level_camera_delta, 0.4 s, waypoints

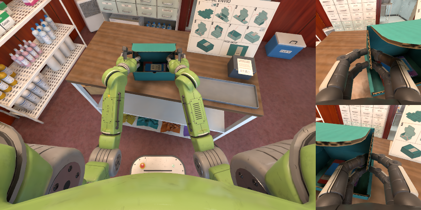R 85 512 545, -12 37 92, 99 -8 15, 0, tips 19 -3 144, 18 11 146, -18 6 145, -18 -8 147. L -130 509 551, 15 37 92, 98 8 -19, 0, tips 19 7 144, 18 -7 145, -18 -5 145, -18 9 147. Base. Head 0 63. Camera 635, 0 89 46, 100 0 0

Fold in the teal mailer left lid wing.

R498516496502498498501t500509495i499479491m499484491r499520489 L500518496502502502500t500495498i500520490m500514493r500479488 B500500500 E501499
